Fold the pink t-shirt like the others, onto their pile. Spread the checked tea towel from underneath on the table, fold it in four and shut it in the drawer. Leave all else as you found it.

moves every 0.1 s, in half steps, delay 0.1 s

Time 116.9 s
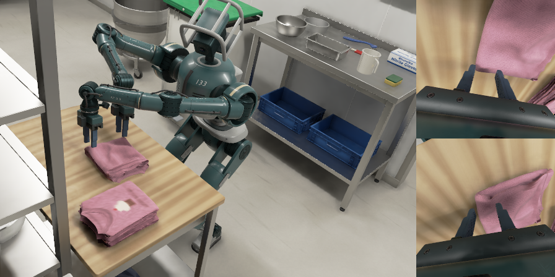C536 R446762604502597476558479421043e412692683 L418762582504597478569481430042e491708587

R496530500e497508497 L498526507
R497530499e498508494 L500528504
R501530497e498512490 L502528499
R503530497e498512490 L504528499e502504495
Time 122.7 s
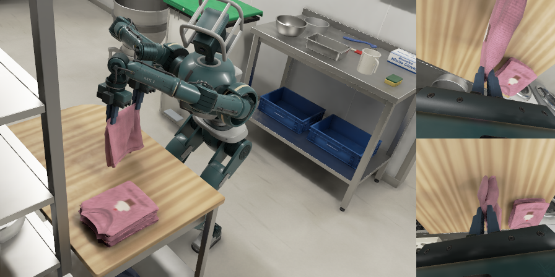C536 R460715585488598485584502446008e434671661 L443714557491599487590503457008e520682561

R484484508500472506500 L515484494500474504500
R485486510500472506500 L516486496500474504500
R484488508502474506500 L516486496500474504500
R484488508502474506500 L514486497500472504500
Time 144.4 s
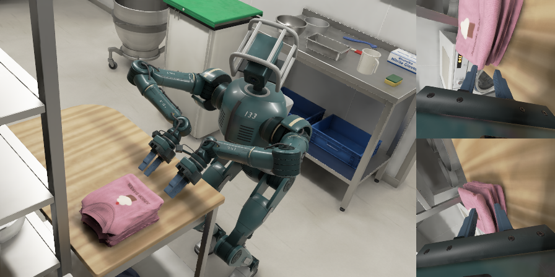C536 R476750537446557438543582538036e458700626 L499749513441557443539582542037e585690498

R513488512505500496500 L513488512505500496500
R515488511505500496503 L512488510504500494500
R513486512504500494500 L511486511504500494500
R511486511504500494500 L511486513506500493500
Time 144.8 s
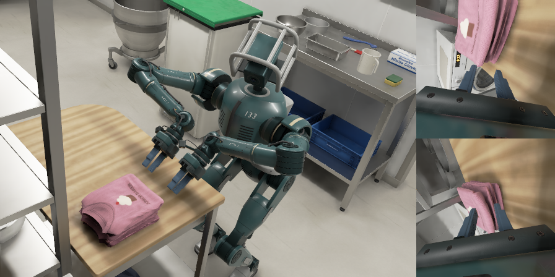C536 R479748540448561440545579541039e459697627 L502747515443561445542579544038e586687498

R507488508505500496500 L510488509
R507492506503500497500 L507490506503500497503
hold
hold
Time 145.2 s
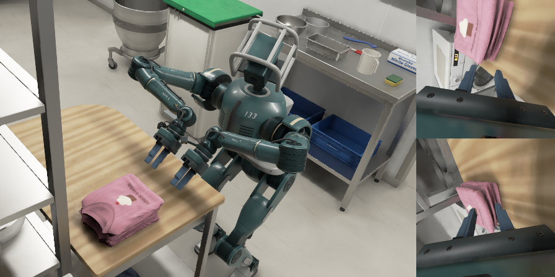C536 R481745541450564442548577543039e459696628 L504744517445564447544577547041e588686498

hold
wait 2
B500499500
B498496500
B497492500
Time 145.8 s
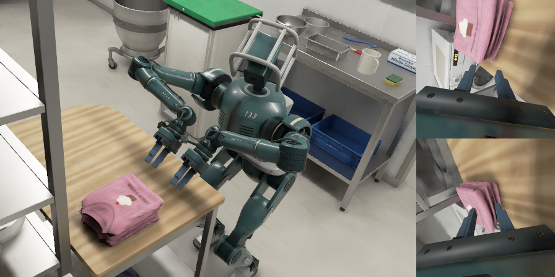C536 R480746542450564442548577543039e458696629 L504744517445564447544576547041e588686499

B495488500
B493484500
B491480500
B490477500
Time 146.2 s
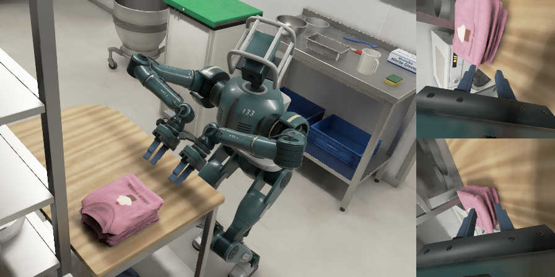C536 R478746548450564442548577543039e456696635 L501744524445564447544576547041e585686505

B489474500
B487470500
B486468501
B485466501
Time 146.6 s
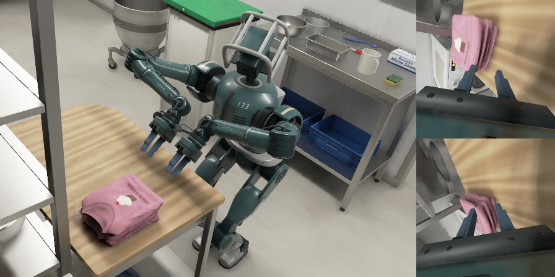C536 R473745561450564442548577543039e451696648 L497744537445564447544576547041e581686518

B484464500
B484463500
B483461500
B483461500
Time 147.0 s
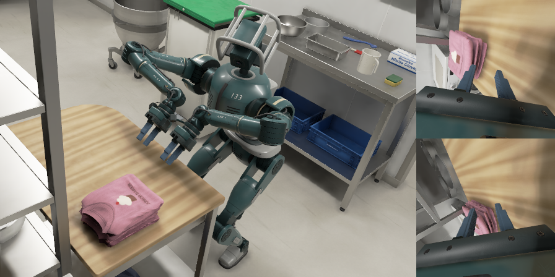C536 R468745577450564442548577543039e445696664 L491744553445564447544577547041e575686534

B483460500
B483461501
B483461501
B484463500
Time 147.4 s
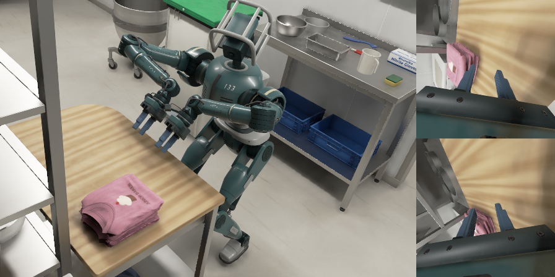C536 R462745593450564442547577543039e439696680 L485744569445564447544577547041e569686551

B484464500
B485466500
B486469500
B488471500
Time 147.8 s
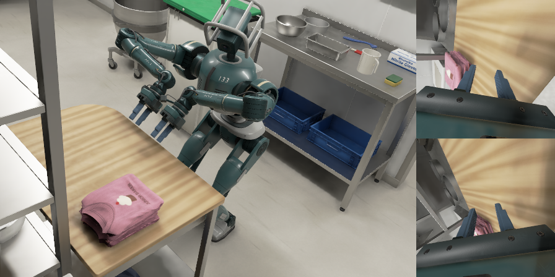C536 R456745608450564442547577543039e434696695 L479744584445564447544577547041e563686566

B489475500
B490478500
B492482500
B494485500
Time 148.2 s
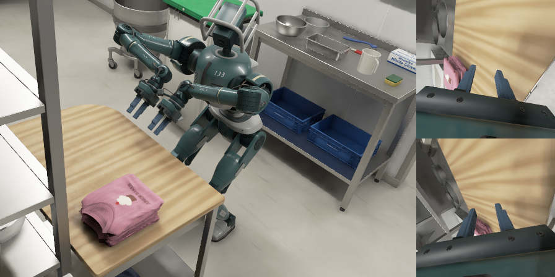C536 R453745618450564442547577543039e430696705 L476744594445564447544577547041e560686576

B496490500
B497494500
hold
hold
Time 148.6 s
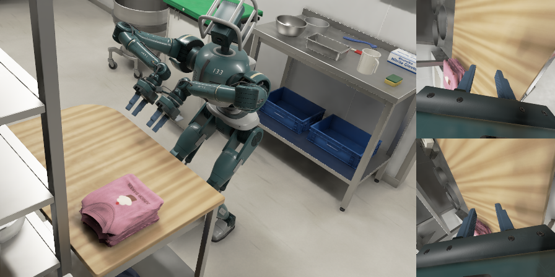C536 R451745621450564442547577543039e429696708 L474744597445564447544577547041e558686579

hold
hold
R501500502 L501500502
R507502512505500496500 L508502510504500494500
R514502525511500489500 L519504521510502488500
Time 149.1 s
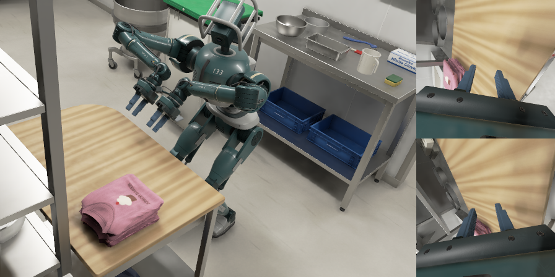C536 R452746622450564442548576543039e429696708 L475745597445565447544576547041e558686579

R524506540519500482500 L530506534516502481500
R530512553524502478500 L538510543521502477500
R531516559528502477500 L540514549522502474500
R531518559528502477500 L540518549524502474500
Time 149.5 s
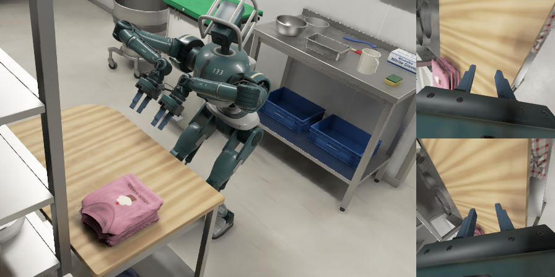C536 R457747631459578452557563553039e428695712 L481746605455578457555562555041e560685579

R529522560528502479500 L540522549524502474500e496500501
R530526562530502478500 L542526548524502474500e496504500
R528532562530502478500 L542530548524502472500e489508500
R525534561531502480500 L539536547524500472500
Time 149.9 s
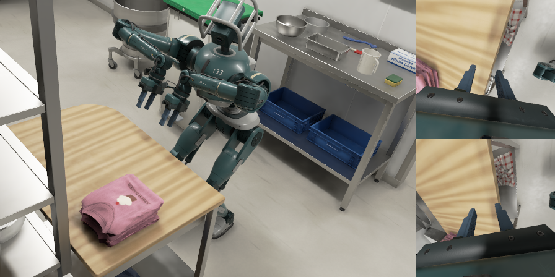C536 R464753645474593473567538564039e427696716 L491752617473593474567538564041e558686579

R526540563531502480500e496510508 L539540547524500474500
R526546563532502482500 L542546548524500474500
R524556564532502482500 L539556547524500474500
R518564559530502484500 L536566544523500476500
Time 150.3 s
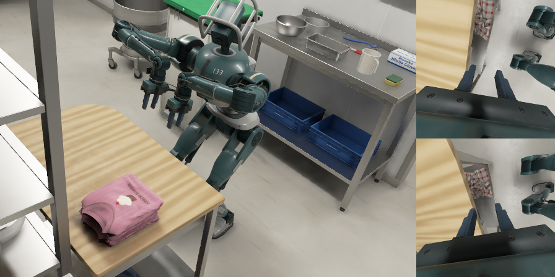C536 R468761657485599493571516569039e426700717 L498760626489599489571516568041e554692578

R506576549529502493500 L523576534517500483500
R495584538526500501500 L513582523509500490500e471544498
R488588526520500507500 L500588513505500496500e469544503
R484588519517500511500 L495588508
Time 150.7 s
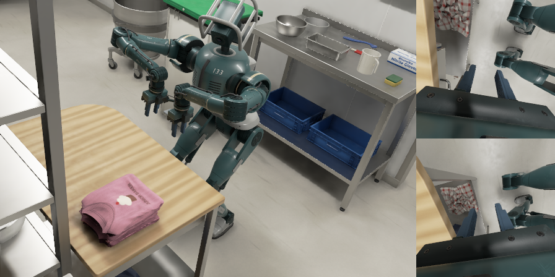C536 R469777667488599513572499569039e425708713 L502777632500600500572500569041e548702577

R483590513516500513500 L493590503
R485586510514500514500e509538456 L493586503
R487570505509500512500 L492570501
R490552502505500509500 L494552500
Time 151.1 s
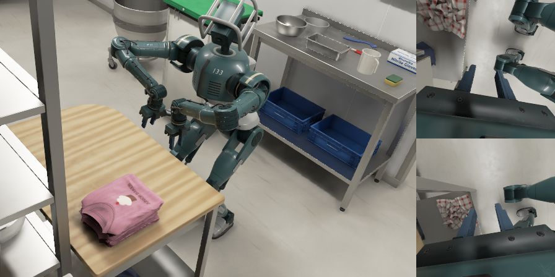C536 R466796670479595523572499569039e427717705 L501796633500600500572500569041e543713578

R494528502502500506500 L496528500
R498508501
hold
hold
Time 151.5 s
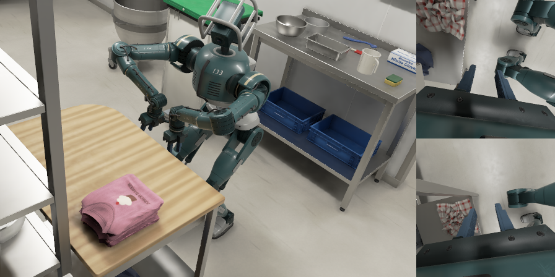C536 R465801670476594525572500569039e427719704 L500801633500600500572500569041e542715578

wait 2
R500502500 L500502500
R500510500e500508500 L500510500e498504501
R500520500e500520500 L500520500e498514501
R500530500e500530500 L500530500e499526503
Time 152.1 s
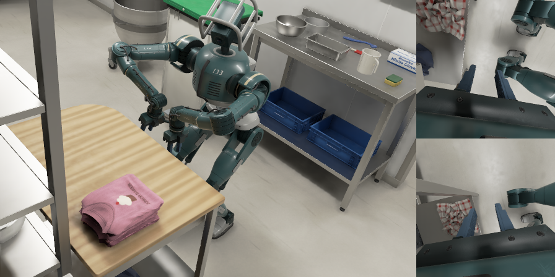C536 R465802670476594525572500569039e427721704 L500802633500600500572500569041e542716578

R500540500e500540500 L502540499e502542499
R500548500e500546500 L502548499e502548499
R500556500e501552497 L500556500e498552501
R500554500e501550497 L498554501e496550501
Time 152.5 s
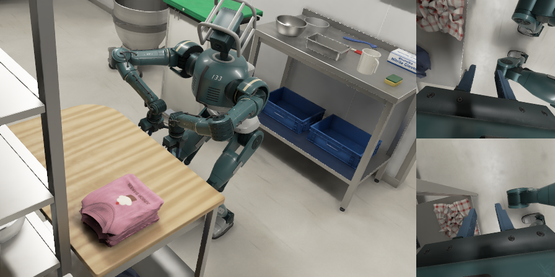C536 R465811670476594525572500569039e427730703 L500811633500600500572500569041e542726578

R500542500e500540500 L500542500e500542500
R500536500e500538500 L500536500e500538500
R500534500e500536500 L500534500e500534500
R500534500e500534500 L500534500e500534500
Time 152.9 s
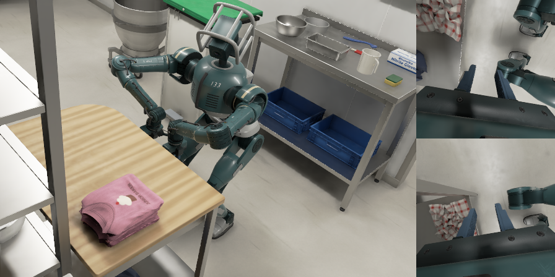C536 R465821670476594525572500569039e427739703 L500820633500600500572500569041e542734578

R500532500e500532500 L500532500e499532503
R500538500e500538500 L500538500e500538500
R500544500e500544500 L500542500e500544500
R500540500e500540500 L500540500e500540500
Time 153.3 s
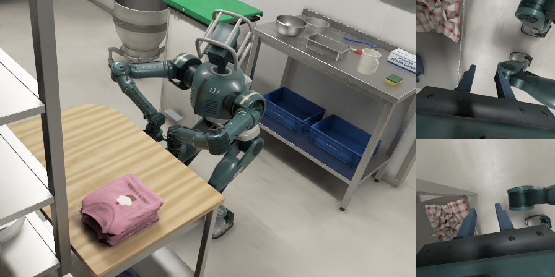C536 R465828670476594525572500569039e427747703 L500828633500600500573500569041e542742578

R500532500e500534500 L500532500e500534500
R500530500e500530500 L500530500e499530503
R500538500e500538500 L500538500e500538500
R500540500e500540500 L500542500e500542500
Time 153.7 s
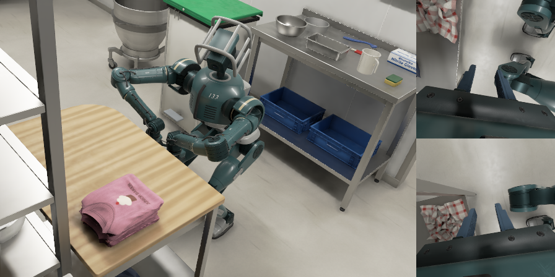C536 R465836670476594524572500569039e427754703 L500836633500600500572500569041e541750579

R500540500e500540500 L500540500e500542500
R500536500e500536500 L500536500e500536500
R500534500e500534500 L500532500e499532503
R500538500e500538500 L500536500e500536500
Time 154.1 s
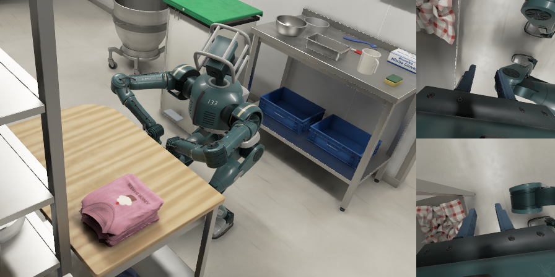C536 R465844670476594525572500569039e427762703 L500844633500600500572500569041e541757579

R500540500e500540500 L500540500e501542502
R500542500e500542500 L500544500e500544500
R500538500e499540503 L500538500e502542499
R500528500e499534503 L500530500e502534499
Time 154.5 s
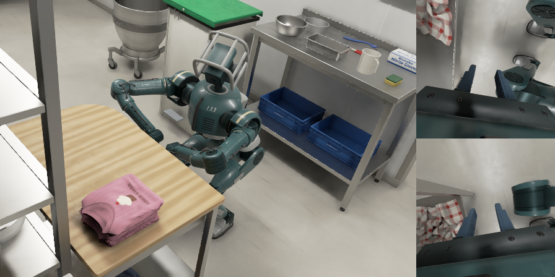C536 R465852670476594525572500569039e427771703 L500852633500600500572500569041e542766578

R500518500e499522503 L500518500e502520499
hold
hold
hold
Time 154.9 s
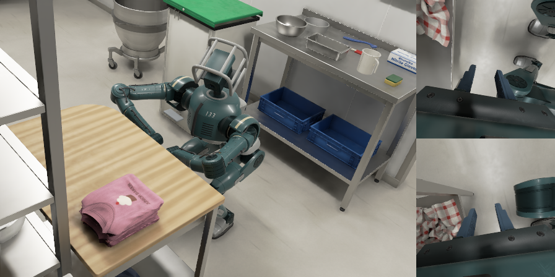C536 R465855670476594524572500569039e427773704 L500855633500600500572500569041e542769578

hold
hold
R492508495503500503500 L493508492
R482516486507500506500 L483516483503502501497
